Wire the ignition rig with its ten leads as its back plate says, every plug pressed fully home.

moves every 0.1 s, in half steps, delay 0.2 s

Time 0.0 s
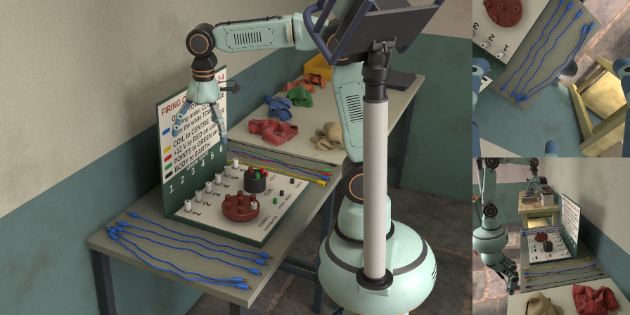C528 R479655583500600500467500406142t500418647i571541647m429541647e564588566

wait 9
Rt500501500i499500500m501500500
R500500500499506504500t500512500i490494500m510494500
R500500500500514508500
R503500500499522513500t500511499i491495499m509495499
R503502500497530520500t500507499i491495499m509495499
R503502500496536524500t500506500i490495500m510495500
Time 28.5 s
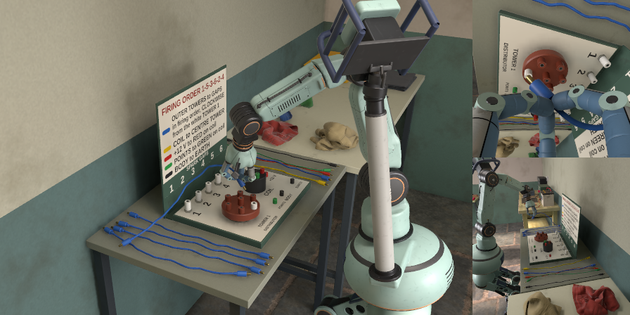C528 R501705607491592539429466562002t500494629i510504634m490500632e585615601

R479542597537526539500
R479560591533522535500
R483572572524514526500
R489578543513506513500
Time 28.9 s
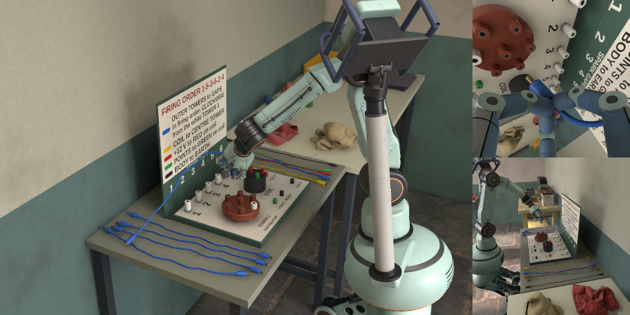C528 R497710630477573565458433561002t500494629i510504634m490500632e583615602

R495570520
R499556507501500501500
R499536501
R500516500
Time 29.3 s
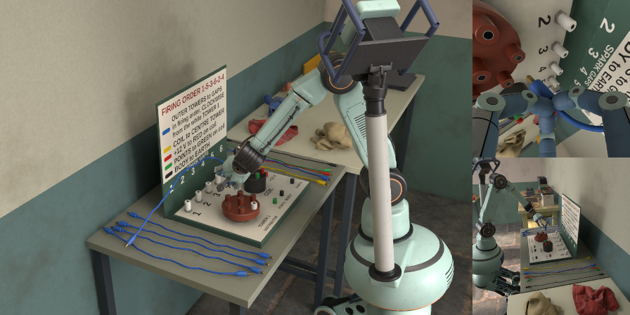C528 R495725639475565571467425557002t500494629i510504634m490500632e571620602

hold
hold
hold
R499500499501500501500
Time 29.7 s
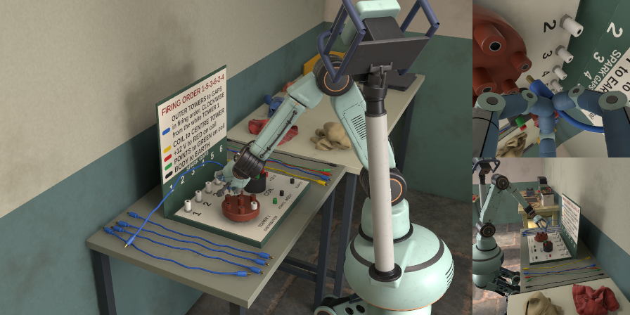C528 R495728639474565571467425557002t500494629i510504634m490500632e568622602

R497504494504500504500
R497508492509500506500
R497510489510500507500
R497510489509500508500
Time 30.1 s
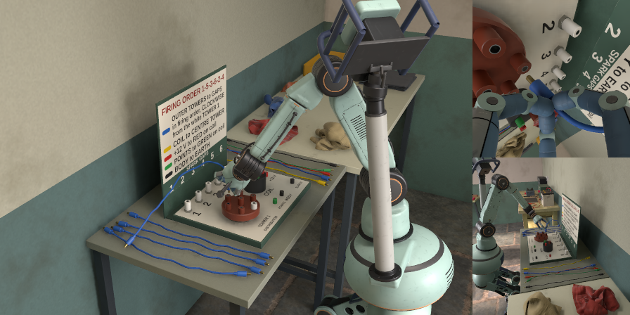C528 R494728639473563573469423555002t500494629i510504634m490500632e567622601

R499508496
R500506503
R502506507
R502506507
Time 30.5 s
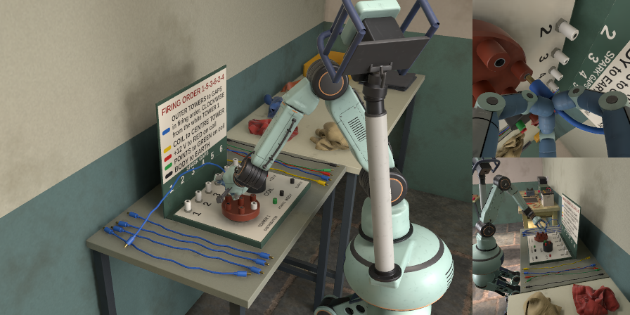C528 R494730637471558576472419551002t500494629i510504634m490500632e563624600

R502506507
R500504506
R500506503
R500506500i483492486m517495489
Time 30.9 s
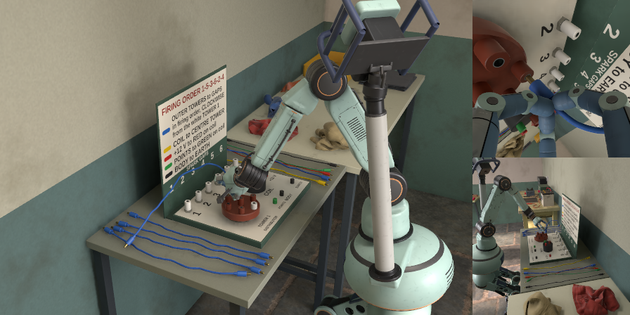C528 R494731639470558576472419552002t500495629i510504634m490500632e563624600

R500508497i481491484m519495487
R500506497t500507496m519495487
hold
hold
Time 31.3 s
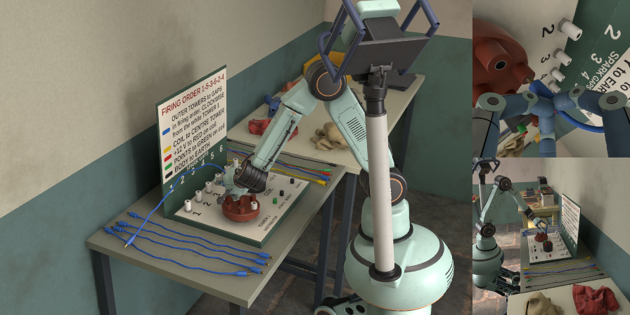C528 R494732638470558576472419552002t500495629i510505634m490501632e562625600

Rm519494487
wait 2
R500510500
R500514500
R500516500
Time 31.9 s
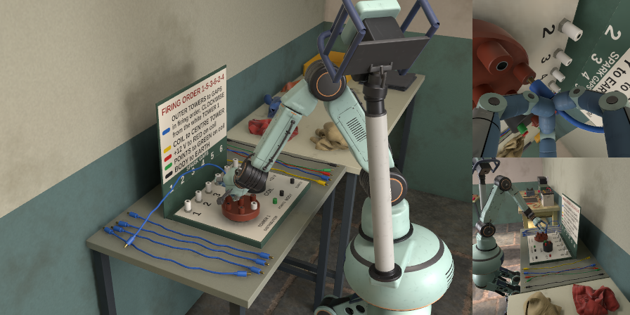C528 R494732638470558576472419552001t500496629i510505634m490501632e562625600

R500516500i481489483
R500520500m520494486
R499522501m520494487
R499524501t500505496
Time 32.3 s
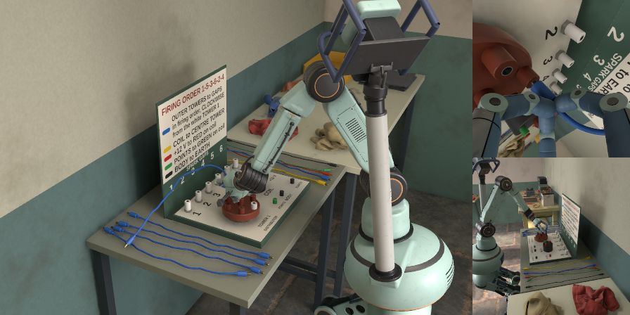C528 R494734638470558576472419551001t500497629i509508634m490501632e561626600

R499522504
R499522504
hold
hold
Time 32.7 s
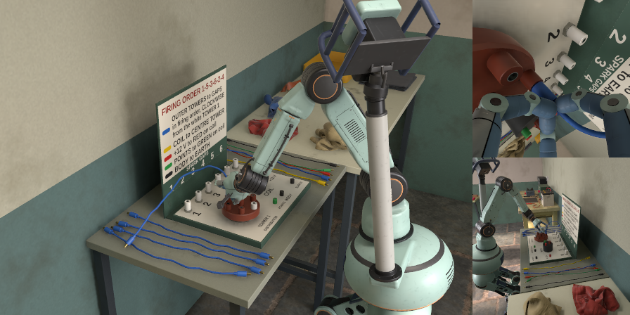C528 R494735638470558576472419551001t500498628i508509634m490501631e559627600

R500508506
R500498506
R500498506
Ri482487484m519495488
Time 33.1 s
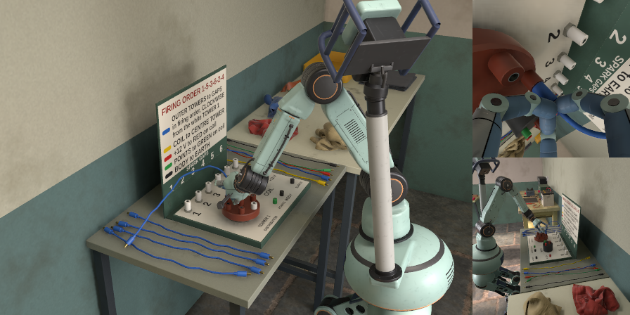C528 R494735637470558576472419551001t500498628i508509634m490502631e560627600

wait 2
R500502503t500505496i484489485m516495489
Rt500498500i493494492m507499495
Rt500490503i503500497m497505500
R500502503t500487504i507503499m494507502
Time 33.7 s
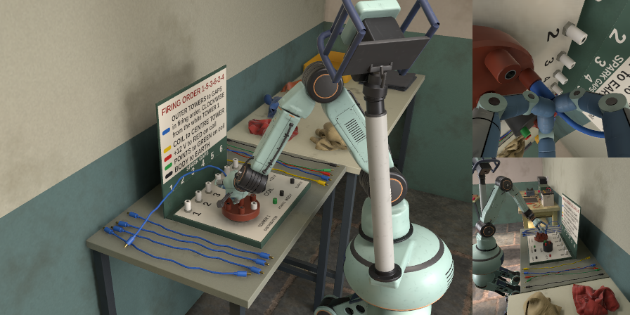C528 R494735638471558576472419551001t500496629i508506634m490499631e560626600

Ri507503499m494507502
Rt500490504m497507501
Ri502501500
Rt500496502
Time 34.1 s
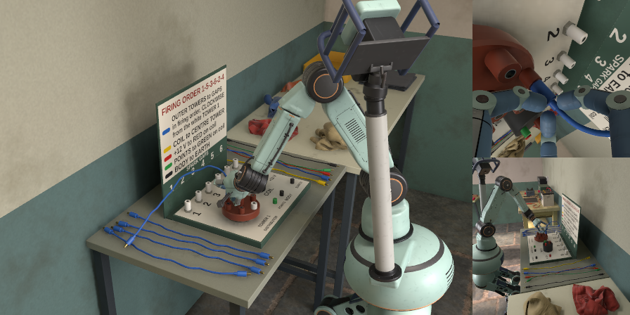C528 R494735638471558576472419552016t500484632i514508632m485505633e560626600

Rt500499501
Rt500502500
hold
Rt500503499
hold
R503492494t500499499i502501500m498501500
R507480482t500499499
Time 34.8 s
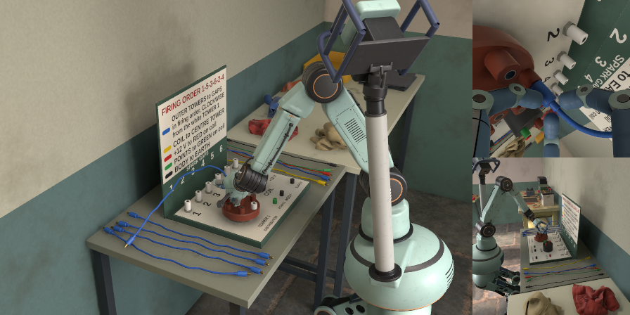C528 R494735638471558576472419552020t500481633i515509632m485509632e560626600

R502464466499500501500
R492448451494502503500t500499500
R468442444482504510500
R436446446465508519500
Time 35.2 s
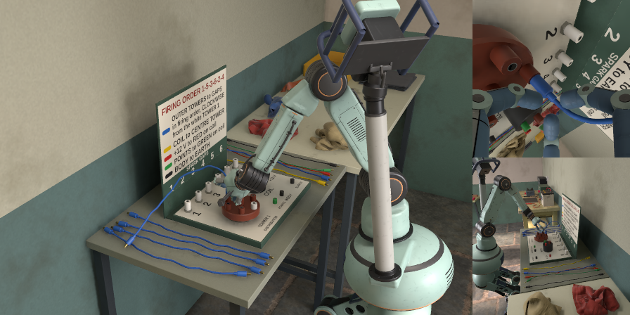C528 R495731634470559575472419552023t500481632i517510632m483510632e563624599

R410458449451512525500
R397474453445512525500
R393490458444514523500
R392504462444516523500
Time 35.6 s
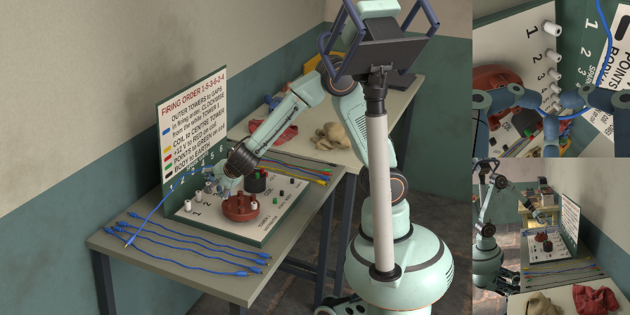C528 R483720622467571562485431571024t500480632i517510632m483510632e569621598

R392514462442516522500
R396518461442516519500
R396522461442518516500
R398528459441518515500
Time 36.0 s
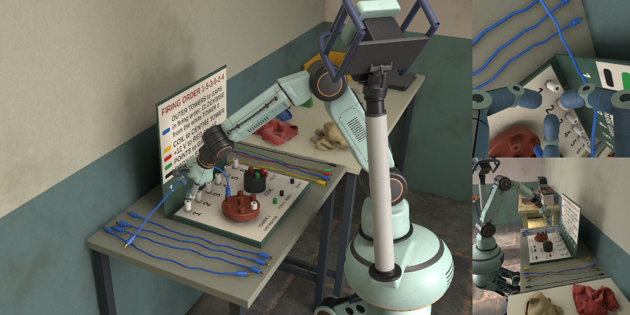C528 R460720612459585534504464593024t500480632i517510632m483510632e561626600

R403540462441518512500
R410554469441518509500
R415570473442518508500
R422580480442516505500
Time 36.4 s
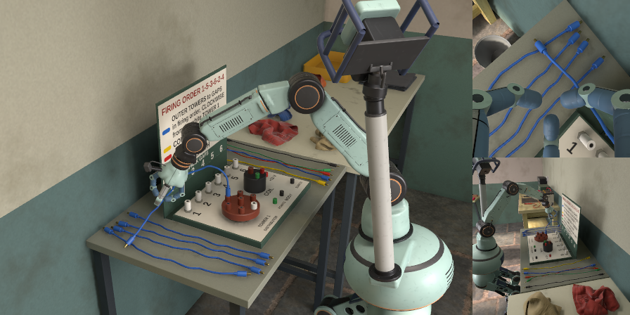C528 R440725603454588506517502598024t500480632i517510632m483510632e547637602

R436586488452512504500
R455584498469508503500
R473576505482504502500
R489558511
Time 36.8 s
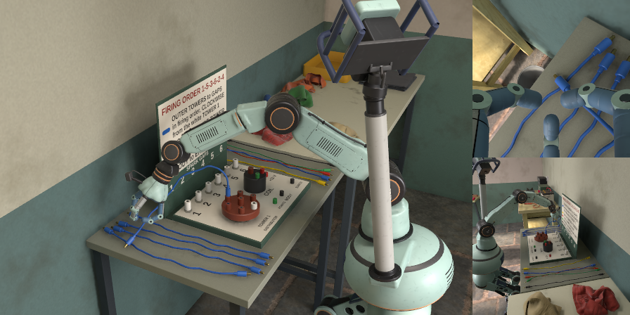C528 R421741596449582474529545585024t500480632i517510632m483510632e533655607

R497536511
R500516506
R501506501
hold
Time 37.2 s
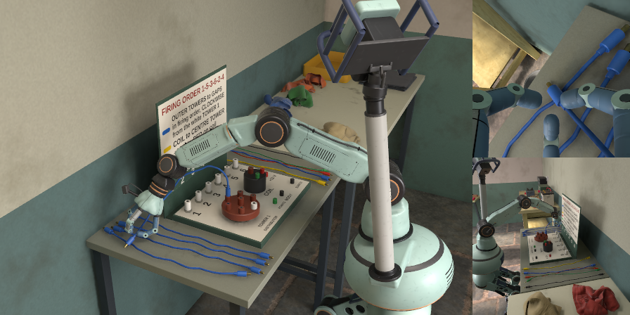C528 R417752597448579468530552580024t500480632i517510632m483510632e528665609

hold
R497514503
R493528507
R496534507
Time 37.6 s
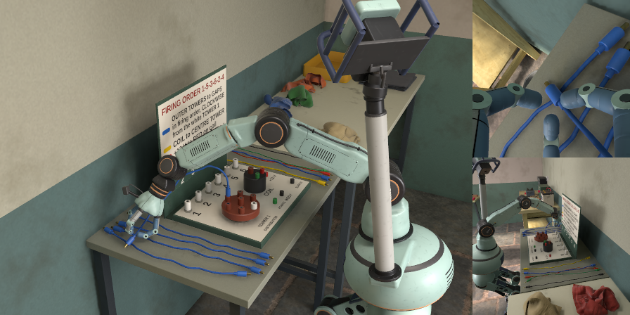C528 R417754598448579468530552580024t500480632i517510632m483510632e528665609

R499530504
R499518501
hold
Rm499502502
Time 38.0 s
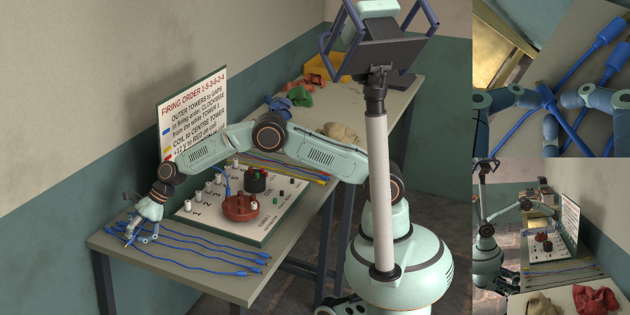C528 R417760599448579468530552580023t500480632i517510632m484508631e526669610

Rm499503502
Rt500505500i496498500m503500502
R499506499
Rt500505500i496498500m504500501
Rt500499500i496498500m504499501
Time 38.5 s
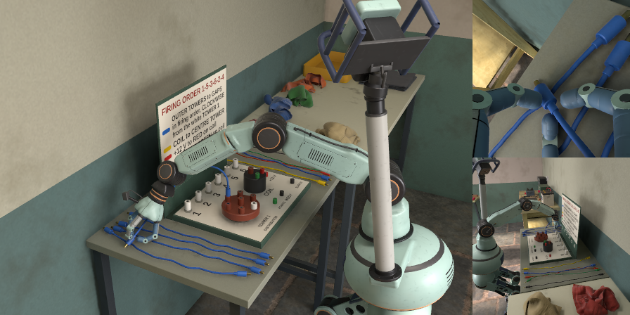C528 R417760599448580468530551580021t500481632i517510632m484507632e526670610

Ri496498500m504499500
R499506499i496497500m500501500
Rt500504498i495497496m504499497
Rt500505498m505499497
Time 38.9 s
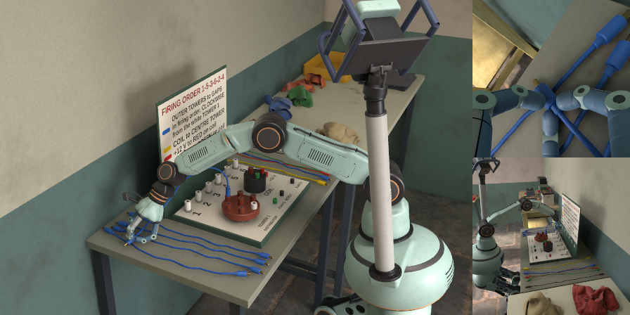C528 R417760599448579468530552580013t500484632i513508633m488506632e526670610

Rt500506498i494497495m506498497
Rt500503499i496499497m504499498
Ri496499498
R500502500t500503499
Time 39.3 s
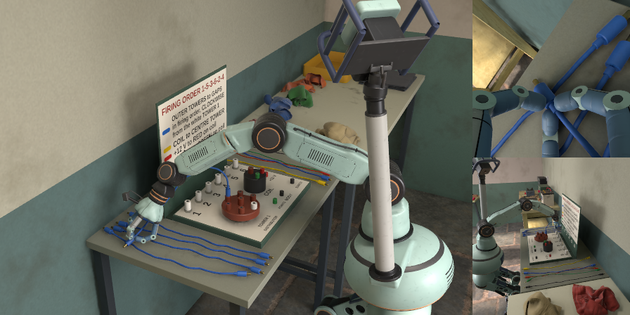C528 R417760599448579468530552580010t500485631i511506632m490505631e526670610

R500486500
R503466500
R513446504i495498497m504499498
R531432511501498501500t500502499m505498497
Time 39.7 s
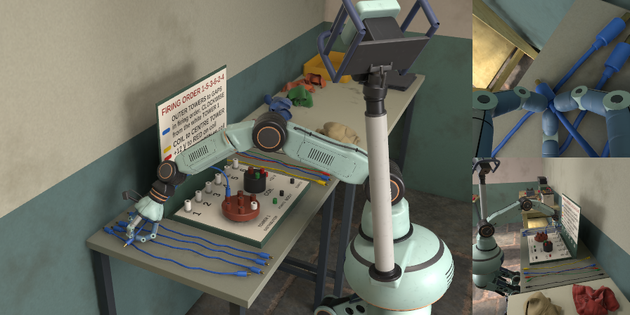C528 R417758599448579468530552580009t500487631i511506632m490505631e526669610

R557430519506492506500t500503499i494497497m506497497
R580434527509484511500i493497496m507497496
R595440531513476515500t500504498i492497495m508497495
R602442535519468521500t500504498i491496495m509496495
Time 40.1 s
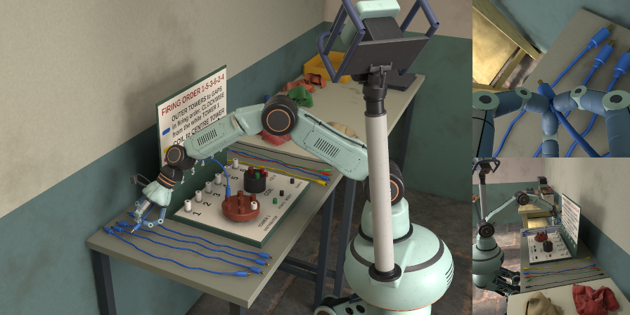C528 R425744602446578468525550583007t500488631i511505632m490505632e533656611

R608444535523464522500t500505498i490496494m510496494
R609444537524462524500t500505497i490495493m510495493
R609444537526462525500t500504498i488496492m512496492
R612442536527462524500t500504498
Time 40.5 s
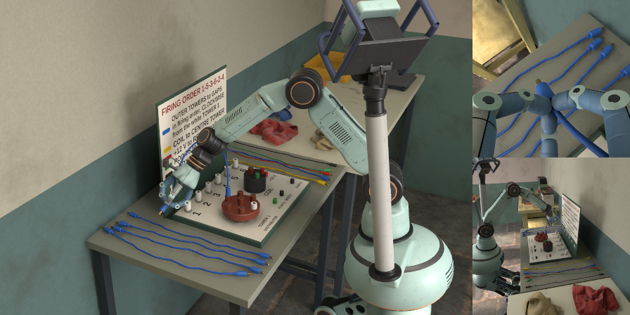C528 R447732609441574466497540592004t500492629i511503632m490503632e550636614

R611444535527464524500t500505498i487495491m513495491
R609442537530464524500i486495490m514494490
R608444535531464522500t500505497m515494489
R609444537531464522500t500506497i485494489m516493488
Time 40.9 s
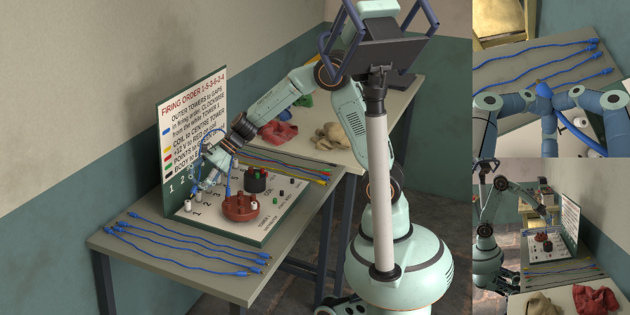C528 R468720616437569465470520593003t500493629i511503632m490503632e571622614

R608442541531464522500t500506496i484493488
R604444545531466519500t500507496i483493487m517492487
R594450561534466519500i482493486m518492485
R582458579534466519500
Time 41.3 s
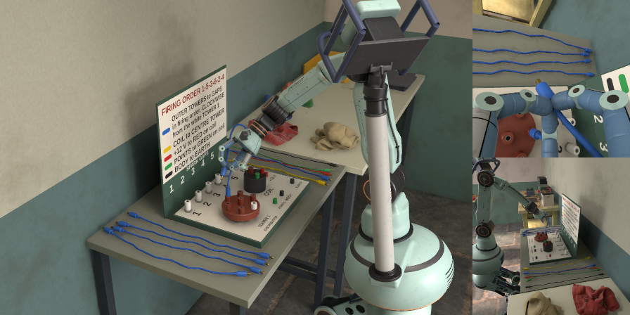C528 R492708624434566464446492584003t500493629i511503633m490503633e590614608

R544480601536466518500
R509500620536466518500
R489512629536468518500
R486518629537468516500
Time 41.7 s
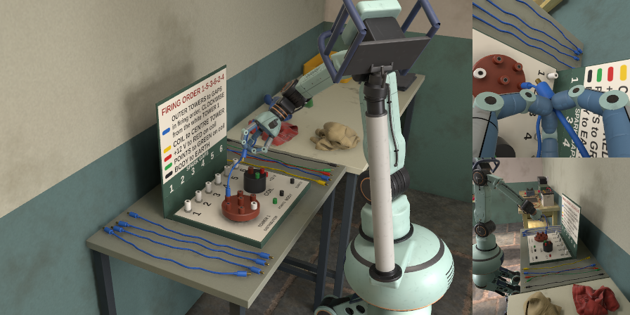C528 R508699640433565465431463562003t500493629i511503633m490503633e596612605

R484520626538470515500
R479522628538468515500
R478522626538468515500
R479524625540470514500
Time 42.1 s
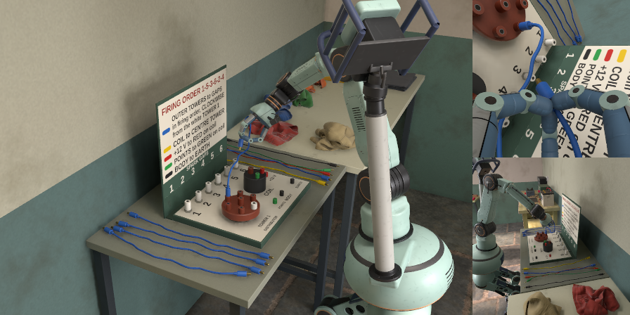C528 R505703671433567467425439527003t500493629i511503633m490503633e585619623

R481528623540470514500
R483538618537472511500
R490558608531478508500t500506496i484493488m516493487
R500570600524488507500t500507496i482492486m518492485
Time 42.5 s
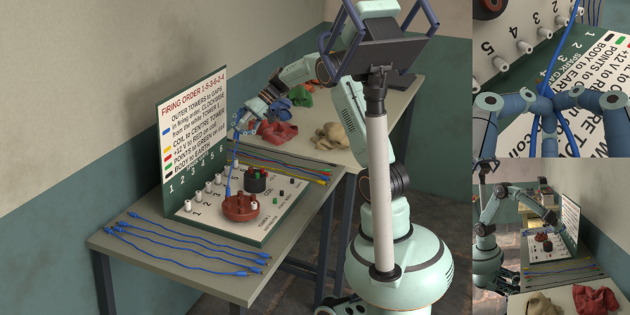C528 R501709697435569469430429490003t500493629i511503633m490503633e578631642

R508572583516496504500t500507496i481491485m519491484
R511570569t500506496i480489483m519489483
R509554556t500505496i479487482m520488482
R511540549t500504498m520486481
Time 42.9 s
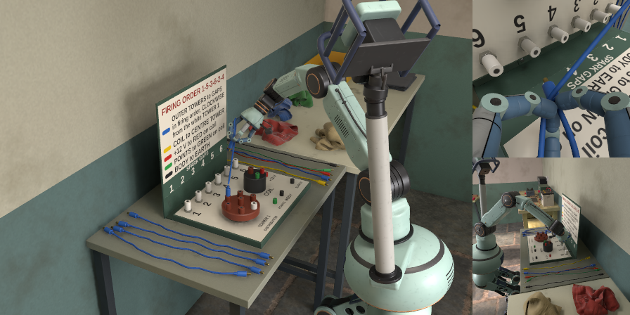C528 R499725707436570470434429475002t500498628i512508635m492507636e573644656

R511520547i476485480
hold
hold
R509498545i475483479m518483479
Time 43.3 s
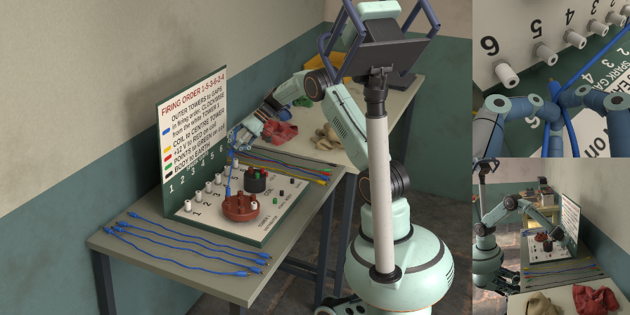C528 R499733709435570471434429474004t500501626i514510637m494510637e571648659

R509498542
R507498527
R506496506
R504490479
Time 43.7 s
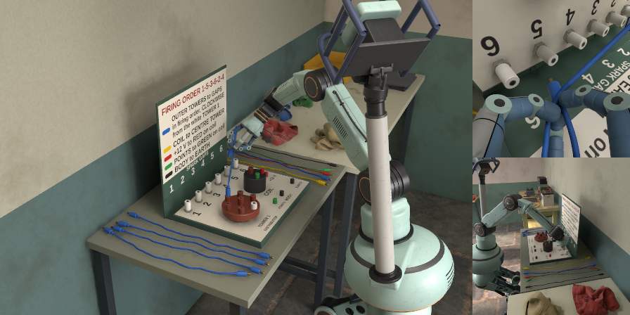C528 R499733709435571471434429474004t500502626i514510637m494510637e571648659

R505484455
R513466440t500503500
R520450433i477491481m520488481
R526442433
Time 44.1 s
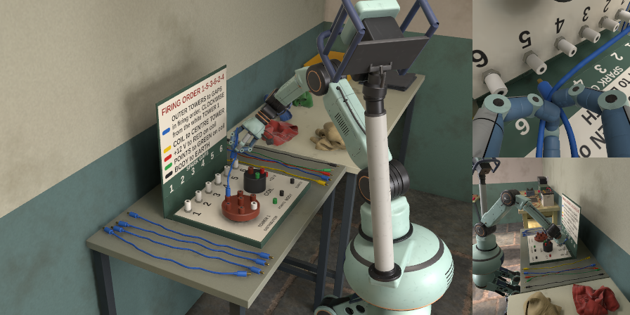C528 R500732703435571473434429474000t500501625i512503636m492505636e573641653

R527446437i478493482
R522458452
R514470466
R505484483
